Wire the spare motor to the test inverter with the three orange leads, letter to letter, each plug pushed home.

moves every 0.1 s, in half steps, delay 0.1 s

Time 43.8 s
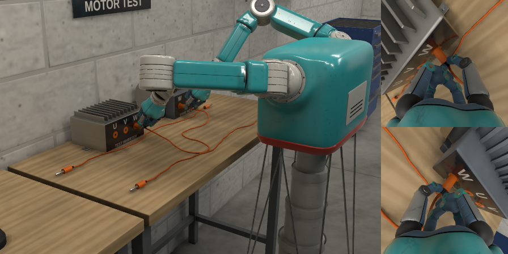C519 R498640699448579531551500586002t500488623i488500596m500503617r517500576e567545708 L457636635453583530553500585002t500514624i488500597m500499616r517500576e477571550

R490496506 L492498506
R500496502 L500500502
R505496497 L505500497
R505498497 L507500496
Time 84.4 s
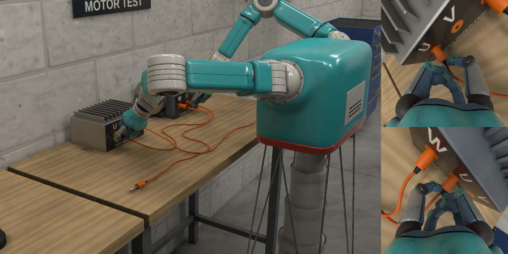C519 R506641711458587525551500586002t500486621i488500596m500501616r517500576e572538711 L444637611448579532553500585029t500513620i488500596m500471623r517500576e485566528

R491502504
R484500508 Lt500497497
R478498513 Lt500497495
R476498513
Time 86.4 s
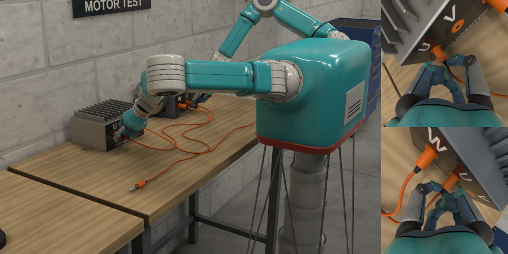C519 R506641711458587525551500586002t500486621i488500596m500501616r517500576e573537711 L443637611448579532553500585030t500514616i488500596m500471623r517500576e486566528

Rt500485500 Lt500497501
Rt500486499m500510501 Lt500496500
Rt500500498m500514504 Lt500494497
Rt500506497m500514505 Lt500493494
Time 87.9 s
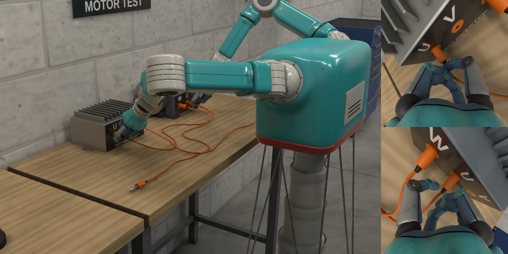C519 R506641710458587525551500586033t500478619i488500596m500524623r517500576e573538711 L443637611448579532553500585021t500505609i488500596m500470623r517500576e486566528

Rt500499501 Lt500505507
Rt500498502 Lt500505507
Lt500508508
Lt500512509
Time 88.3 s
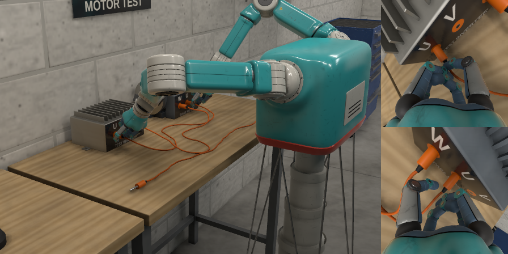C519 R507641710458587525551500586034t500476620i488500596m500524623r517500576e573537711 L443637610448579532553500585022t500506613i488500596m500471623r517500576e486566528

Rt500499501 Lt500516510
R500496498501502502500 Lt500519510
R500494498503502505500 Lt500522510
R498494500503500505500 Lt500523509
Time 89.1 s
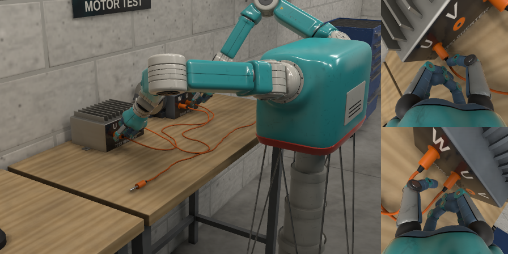C519 R507640709455585527552500585036t500475622i488500596m500524623r517500576e573537710 L444637610448579533553500585038t500522620i488500596m500470623r517500576e486566527

Lt500489499
Rt500516499m500491501 Lt500488499
Rm500485495 Lt500492500
Rm500484494
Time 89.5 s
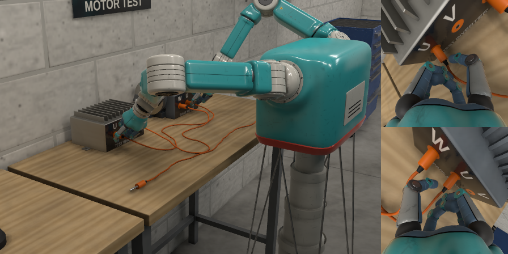C519 R507640710455585527552500585025t500482622i488500596m500520624r517500576e573537710 L443637611448579532553500585033t500517621i488500596m500470623r517500576e486566528

Rt500505500m500483492
Rt500507497m500486494 Lt500497498
Rt500512492m500487494 Lt500495495
Rt500511493m500487493
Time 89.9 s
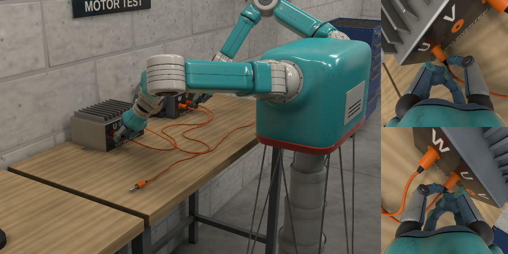C519 R506640710455585527552500585003t500489622i488500596m500505618r517500576e573537710 L443637611448579532553500585031t500515621i488500596m500470623r517500576e486566528

Rt500509494m500487492 Lt500496495
Rt500507495 Lt500496495
Rt500506496 Lt500495495
Rt500505496 Lt500495495
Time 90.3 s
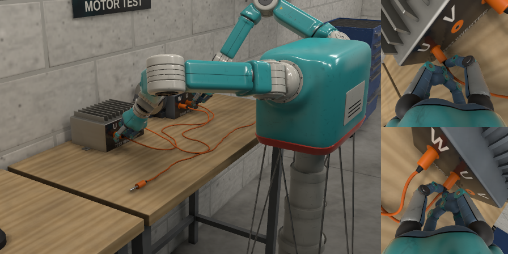C519 R507640710456585527552500585001t500488622i488500596m500502618r517500576e573537710 L443637611448579532553500585027t500511616i488500596m500470623r517500576e485566528

R500496498 Lt500495495
Lt500496495
R496496499 Lt500495495
R489498503 Lt500495494
R482498508 Lt500494494
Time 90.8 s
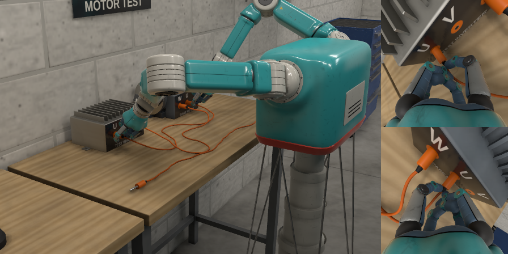C519 R506640710456585527552500585002t500487621i488500596m500501617r517500576e573537710 L444637611448579532553500585026t500510613i488500596m500470623r517500576e485566528

R476496513t500510494 Lt500498501
R474496514t500512493 Lt500503507
Rt500514492 Lt500505508
Rt500517490 Lt500505507
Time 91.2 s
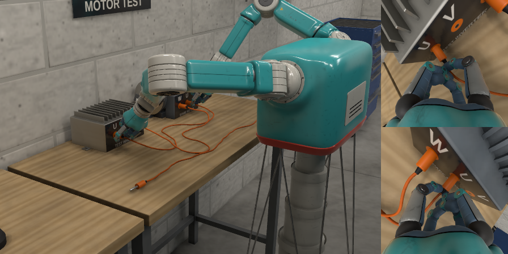C519 R506640710457586526552500586002t500487620i488500596m500503617r517500576e572538711 L444637610448579532553500585022t500506612i488500596m500470623r517500576e486566528

R476494515503502505500t500518489 Lt500506506
Rt500520488 Lt500508506
Lt500511507
Lt500513506
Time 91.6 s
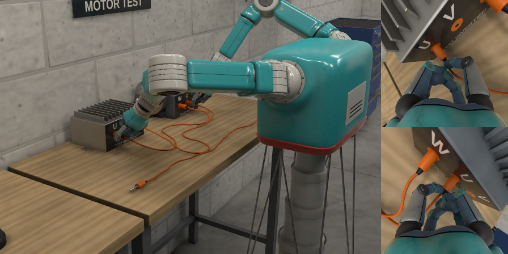C519 R506640710456586526551500586002t500489621i488500596m500504618r517500576e572538710 L444637610447579532553500585024t500508616i488500596m500470623r517500576e486566528

R475496519 Lt500514505
R468498521 Lt500514504
R466498522 Lt500506502
Rt500502499 Lt500496500
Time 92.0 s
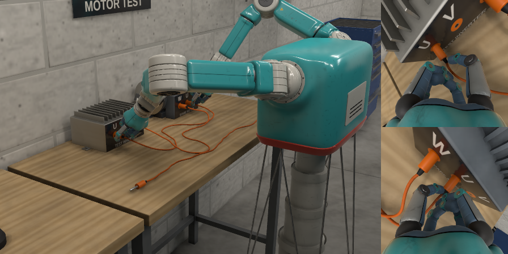C519 R505640709456586526551500586002t500491620i488500596m500506618r517500576e572538710 L444637610448579533553500585036t500520621i488500596m500470623r517500576e486566528

Rt500504496 Lt500493500
Rt500502497
Rt500503497
Rt500506496
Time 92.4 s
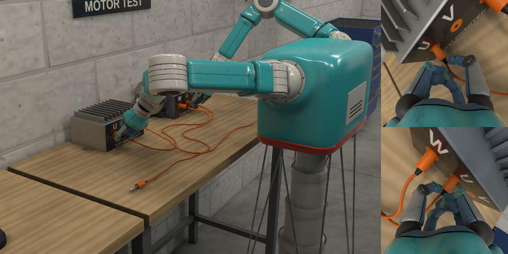C519 R505641710457586527552500586002t500487620i488500596m500503615r517500576e572539711 L444637610447579532553500585031t500515621i488500596m500470623r517500576e486566528

Rt500509494 Lt500499500
R465494516
R465496518
R467498519
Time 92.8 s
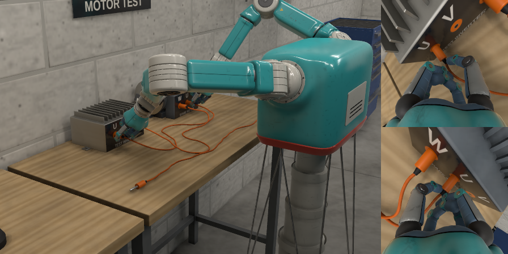C519 R505641711457586527552500585002t500487619i488500596m500502615r517500576e572539711 L444637610447579532553500585030t500514621i488500596m500470623r517500576e486566528

hold
hold
hold
R472496514t500515493
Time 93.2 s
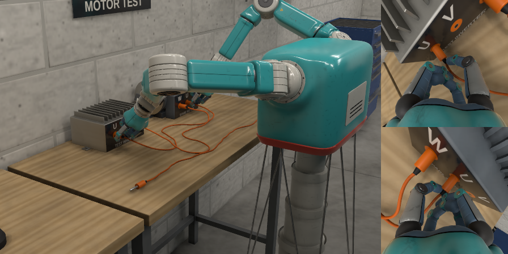C519 R505641711456586527552500586002t500487619i488500596m500502614r517500576e572539711 L444637610447579532553500585030t500514621i488500596m500470623r517500576e486566528

R479496509t500521487
R486498507t500524484
R493498504t500526483 Lt500499499
R500498500t500526482 Lt500496496
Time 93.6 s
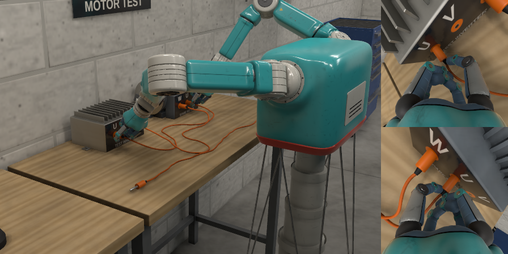C519 R505641710455585527552500586001t500489620i488500596m500503616r517500576e572538711 L444637610448579532553500585030t500514621i488500596m500470623r517500576e486566528

R504500499t500526482 Lt500497496
R506500501 Lt500497496
Lt500497495
Lt500496495
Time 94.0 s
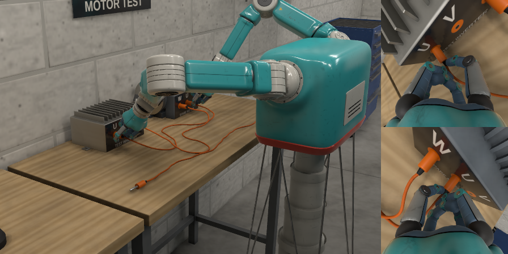C519 R506641709455585527552500586000t500492621i488500596m500506619r517500576e572538711 L443637611448579532553500585029t500513618i488500596m500470623r517500576e485566528

Lt500495495
Rt500493500m500500499 Lt500495495
Rt500485501m500508500 Lt500494494
Rt500485501 Lt500493494
Rt500485500m500510500 Lt500492493
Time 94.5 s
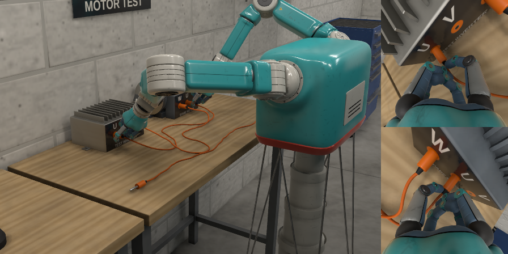C519 R506641710455585527552500585012t500483622i488500596m500509618r517500576e572538711 L444637611448579533553500585026t500510613i488500596m500470623r517500576e485566528

Rt500488499m500514504 Lt500492493
Rt500497498 Lt500492494
Rt500503497m500507504 Lt500498502
Rt500507497 Lt500504507
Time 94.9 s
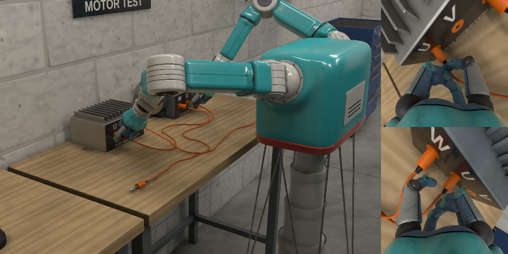C519 R506641710455585528552500585037t500471621i488500596m500521621r517500576e572538711 L443637611448579532553500585021t500505609i488500596m500470623r517500576e486566528

Rt500506497 Lt500506508
Lt500509509
Rt500502498 Lt500513509
Lt500515507
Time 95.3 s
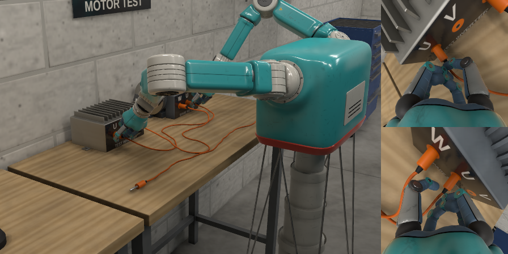C519 R506641710455585528552500585032t500479618i488500596m500523623r517500576e572538711 L444637610448579532553500585022t500506614i488500596m500470623r517500576e486566528

Lt500516504
Lt500514501
Lt500514500
Lt500503498
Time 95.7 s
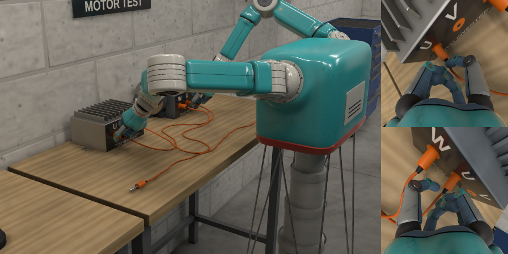C519 R506641710455585528552500585031t500479617i488500596m500523623r517500576e572538711 L444637610448579532553500585031t500515615i488500596m500470623r517500576e486566528

R500498500 Lt500493500
Lt500490502
Rt500500501
Rt500499501 Lt500497503
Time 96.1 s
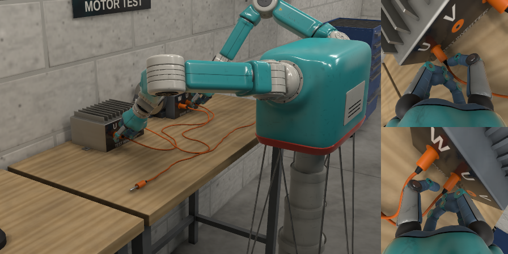C519 R506641710455585528552500585031t500479616i488500596m500523623r517500576e572538711 L443637611448579532553500585031t500515616i488500596m500470623r517500576e486566528

Lt500497501
R502494499t500499501 Lt500495500
R502490499 Lt500495498
R500488500t500499501 Lt500495497
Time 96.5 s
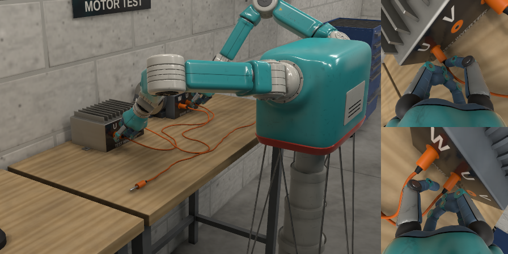C519 R506641710455585528552500585032t500478618i488500596m500523623r517500576e572538711 L444637611448579533553500585027t500511618i488500596m500470623r517500576e486566528

R500490498t500499501 Lt500496496
R500492498t500499501 Lt500497496
Rt500499502 Lt500498496
Rt500498502 Lt500500497
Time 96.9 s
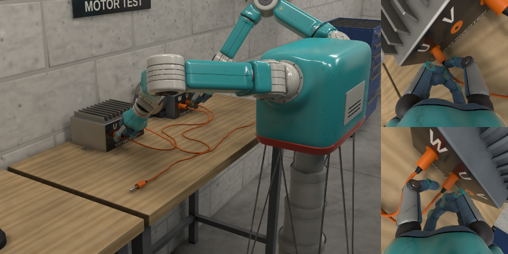C519 R506640710455585528552500585033t500477619i488500596m500523623r517500576e573537711 L444637611448579533553500585026t500510616i488500596m500470623r517500576e485566528

Lt500502497
Rt500498501 Lt500501497
Lt500499496
Lt500495495
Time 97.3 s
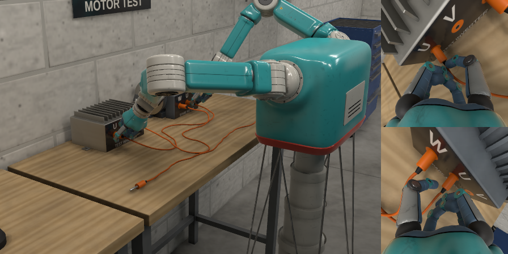C519 R506639710455585528552500585035t500475621i488500596m500523623r517500576e573537711 L443637611448579532553500585028t500512613i488500596m500470623r517500576e486566528

Lt500493495
R502496499 Lt500493498
Lt500500505
Lt500504508
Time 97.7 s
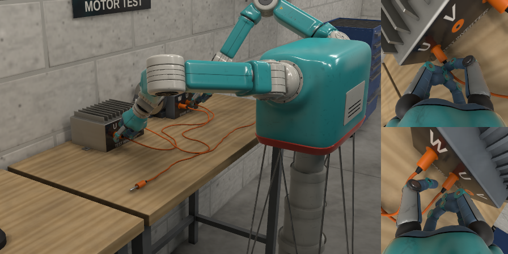C519 R506639710455585528552500585035t500475621i488500596m500523623r517500576e573537711 L443637611448579532553500585021t500505610i488500596m500470623r517500576e486566528

Lt500506508
R500498498 Lt500508508
Rt500515500m500491501 Lt500512509
Rt500516500m500486496 Lt500513506
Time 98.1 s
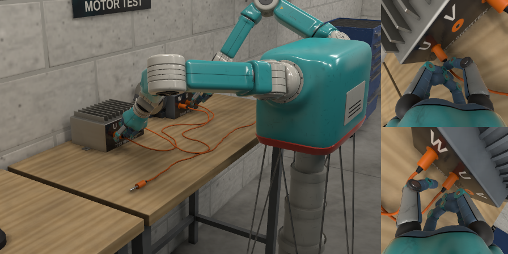C519 R506639710455585528552500585032t500477622i488500596m500522623r517500576e573537711 L444637610448579532553500585023t500507615i488500596m500470623r517500576e486566528

Rm500485495 Lt500514504
Rt500505500m500484493 Lt500514501
Rt500505498m500486494 Lt500512500
Rt500509493m500487494 Lt500502498
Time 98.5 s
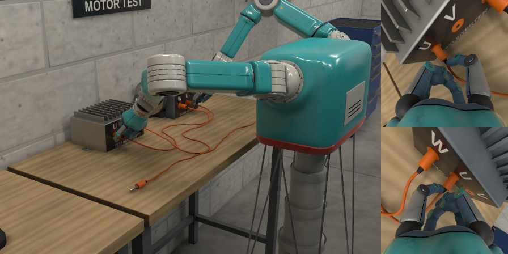C519 R506639710455585528552500585004t500489622i488500596m500506618r517500576e573537711 L444637610448579532553500585034t500518616i488500596m500470623r517500576e486566528

Rm500487493 Lt500493500
Rm500487492 Lt500491501
Rt500508494 Lt500493503
Lt500497503
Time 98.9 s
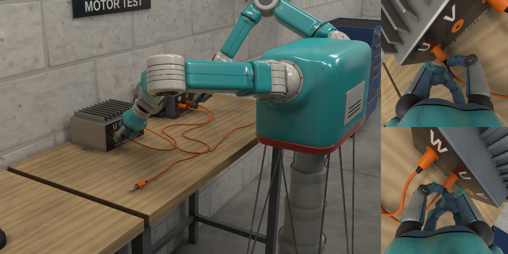C519 R506639710455585528552500585000t500489621i488500596m500502618r517500576e573537711 L443637611448579532553500585028t500512617i488500596m500470623r517500576e486566528

Rt500508495 Lt500497502
Lt500497500
Lt500496498
Lt500497497
Lt500497495
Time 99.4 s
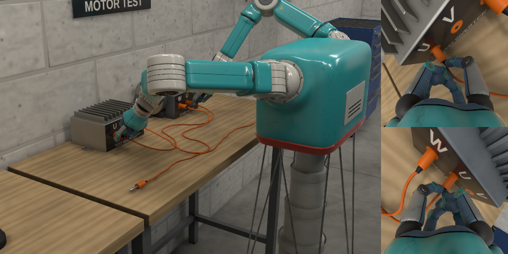C519 R506639710455585528552500585000t500489621i488500596m500502617r517500576e573537711 L444637611448579533553500585026t500510618i488500596m500470623r517500576e486566528

Lt500499496
R499498498 Lt500501497
Lt500501497
Lt500500497
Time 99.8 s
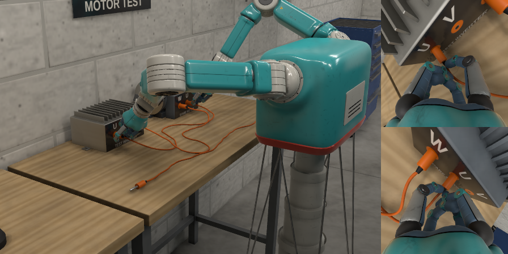C519 R506639710455585528552500585000t500489621i488500596m500502618r517500576e573537711 L443637611448579532553500585027t500511615i488500596m500470623r517500576e486566528

Lt500498496
R498498500 Lt500495494
R493498502 Lt500492495
R486498507 Lt500497502
R481496510t500505498 Lt500502507
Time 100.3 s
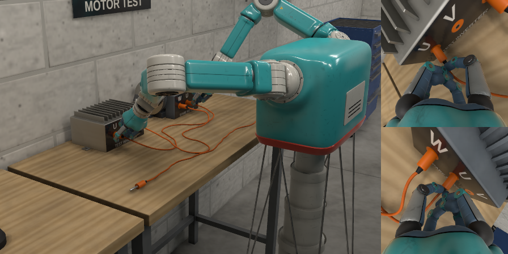C519 R506639710455585528552500585000t500489620i488500596m500502618r517500576e573537710 L444637610448579532553500585022t500506609i488500596m500470623r517500576e486566528

R476496513t500510493 Lt500504508
R474498514t500512492 Lt500505507
Rt500513491 Lt500506506
Rt500515490 Lt500508506
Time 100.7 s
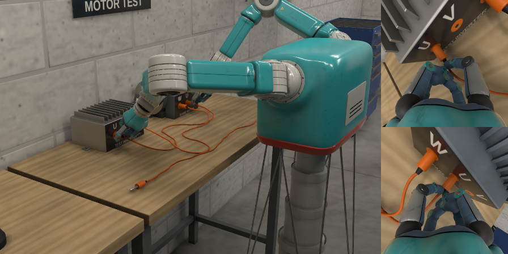C519 R506639710456586527552500585000t500490619i488500596m500503618r517500576e572538710 L444637610447579532553500585024t500508615i488500596m500470623r517500576e486566528

Lt500511506
Lt500512506
Lt500513505
Lt500513504
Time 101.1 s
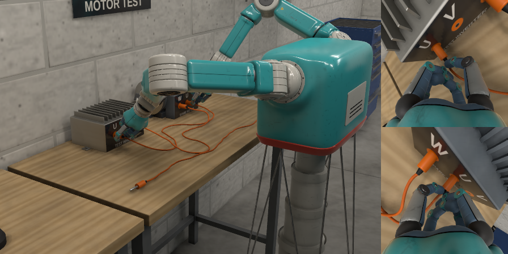C519 R506639710456586527552500586001t500491619i488500596m500505618r517500576e572538710 L444636610447579532553500585025t500509617i488500596m500470623r517500576e486566528

R473496518 Lt500510503
R467496519 Lt500497500
R466496520 Lt500493500
R466496520
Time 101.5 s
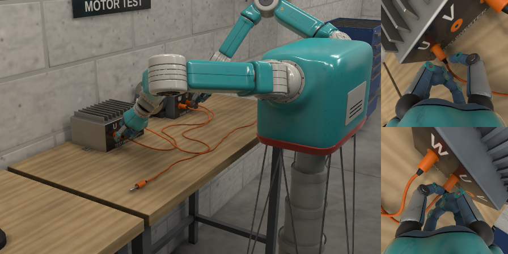C519 R505639710457586527552500586001t500491618i488500596m500505618r517500576e572538710 L444637610447579533553500585036t500520621i488500596m500470623r517500576e486566528

Rt500503499 Lt500497501
Rt500507494
hold
Rt500508493
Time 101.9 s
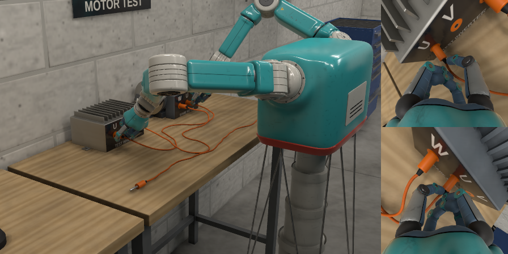C519 R505640710457586527552500586001t500491618i488500596m500505618r517500576e572538710 L444637610447579532553500585030t500514622i488500596m500470623r517500576e486566528

Rt500511492
R465496518t500515490
R464496520
hold
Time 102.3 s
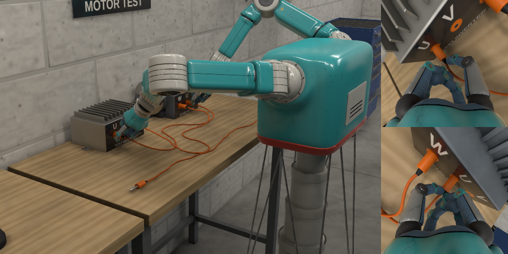C519 R505640710457586527552499585001t500491617i488500596m500505617r517500576e572538710 L444637610447579533553500585030t500514622i488500596m500470623r517500576e486566528

hold
hold
hold
R471496518
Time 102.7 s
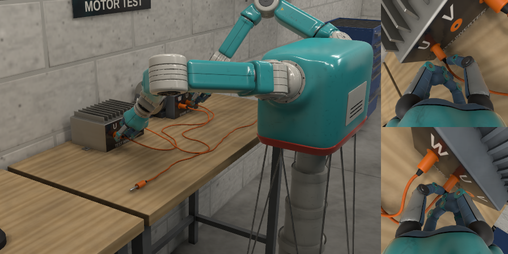C519 R505640710457586527552500585001t500491617i488500596m500506617r517500576e572538710 L444637610447579533553500585030t500514622i488500596m500470623r517500576e486566528

R478496513
R485498509
R493498504 Lt500499499
R500498500 Lt500497496
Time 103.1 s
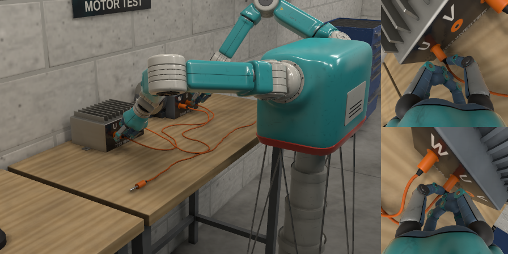C519 R505640710456585527552500585001t500491618i488500596m500505618r517500576e572537710 L444637610448579532553500585030t500514622i488500596m500470623r517500576e486566528

R505498495t500505497 Lt500499496
R507500496t500507494
Lt500498496
Rt500508493 Lt500496495
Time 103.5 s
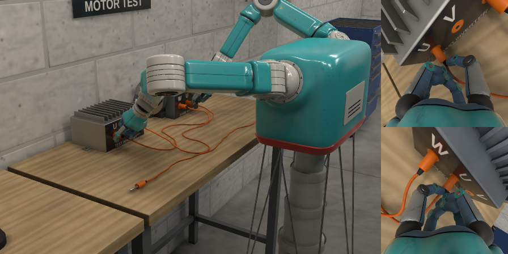C519 R506639710455585528552500585000t500492618i488500596m500505619r517500576e573537710 L443637611448579532553500585030t500513618i488500596m500470623r517500576e486566528

Rt500510492 Lt500494494
Rt500500496m500503501 Lt500493494
Rt500486501m500509500 Lt500492493
Rt500486501 Lt500492493
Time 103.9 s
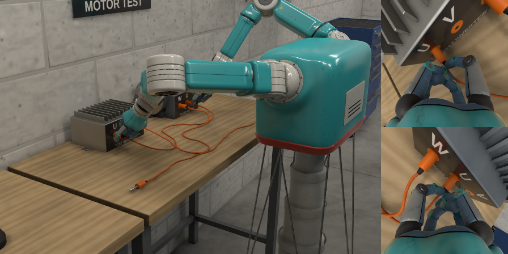C519 R506639709455585528552500585000t500492615i488500596m500505619r517500576e573537710 L444637611448579533553500585026t500510613i488500596m500470623r517500576e485566528

Rt500485501m500509500 Lt500491492
Rt500492501m500513503 Lt500498500
Rt500498502m500512504 Lt500503506
Rt500501502 Lt500505508
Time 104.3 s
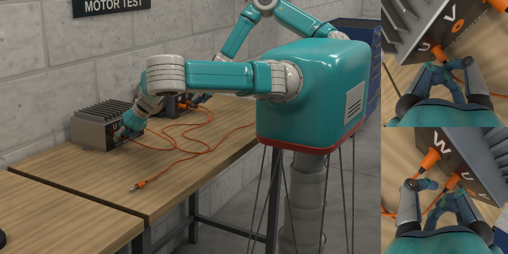C519 R506640709455585528552500585031t500475618i488500596m500519621r517500576e573537710 L443637611448579532553500585021t500505611i488500596m500470623r517500576e486566528

Rt500502502m500504502 Lt500506508
Rt500500502 Lt500510508
Lt500515509
Rt500498502 Lt500520510
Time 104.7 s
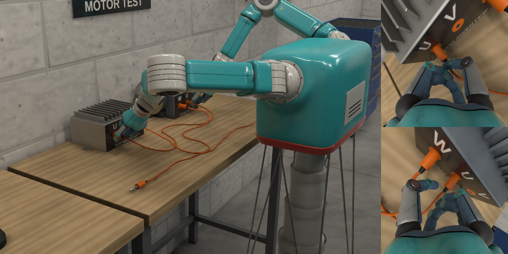C519 R506640709455585528552500585034t500476620i488500596m500523623r517500576e573537710 L444637610448579532553500585022t500506614i488500596m500470623r517500576e486566528

Lt500523510
Lt500524510
Lt500523509
Lt500521508
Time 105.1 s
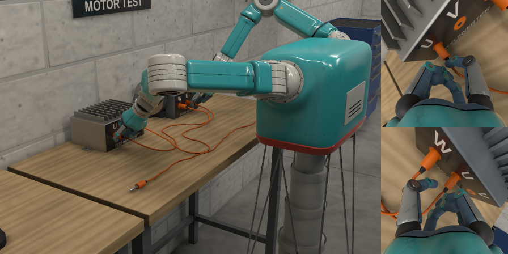C519 R507639709455585528552500585036t500474622i488500596m500524623r517500576e573537710 L443637609447579532552500585027t500511616i488500596m500470623r517500576e486566527

R499500504 Lt500518507
Lt500514506
Lt500499501
Lt500489499
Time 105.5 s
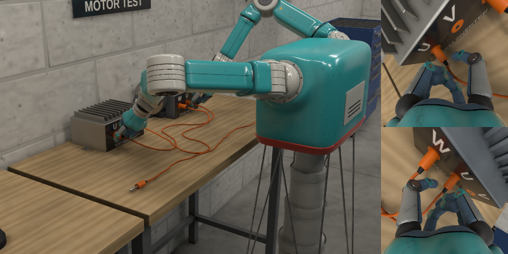C519 R506640710455585528552500585036t500474622i488500596m500524623r517500576e573537711 L443638611448579532553500585043t500527623i488500596m500470623r517500576e486566528

Lt500489499
Lt500493499
R500496502
R499494504
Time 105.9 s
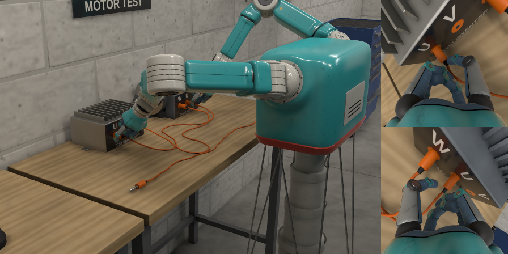C519 R506640709455585528552500585036t500474622i488500596m500524623r517500576e573537711 L443638611448579532553500585031t500515621i488500596m500470623r517500576e486566528

R501494504 Lt500497498
R501494502 Lt500494495
Lt500495496
R500496500 Lt500494494
